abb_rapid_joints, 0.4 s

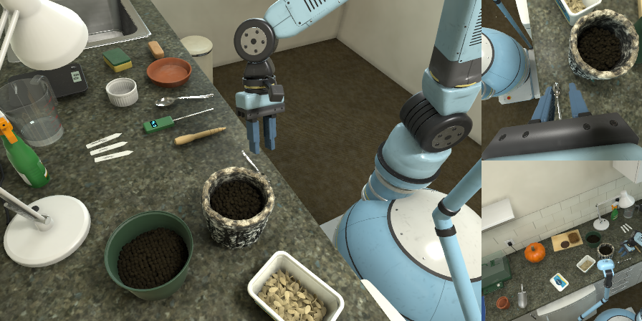R joints -72 11 -3 117 32 60 49, 241 502 134, -44 10 -89, 0 99 12, 30. Camera -176 800 658, 57 -34 -75, -46 -89 5
MoveAbsJ [-72.3,10.9,-3.1,117.0,31.9,60.2,49.3], vmax, fine, tool0;
g_MoveTo 29.7;

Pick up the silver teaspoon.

MoveAbsJ [-66.3,20.1,-4.5,114.8,32.7,64.8,42.8], vmax, fine, tool0;
